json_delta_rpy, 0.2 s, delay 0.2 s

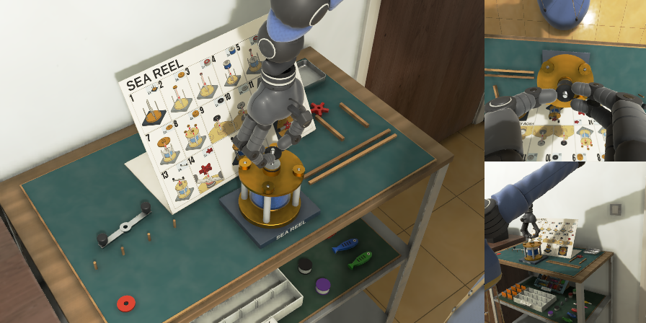R 620 -48 181, 0 0 -100, 15 99 0, 22, tips 0 -25 159, 15 19 161, -15 20 161. Base. Camera 54 594 1039, 49 -49 -72, -70 -72 1

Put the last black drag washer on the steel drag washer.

{"arm": {"position": {"x": 0.6, "y": -0.4, "z": -5.2}, "grip": 0.05}}
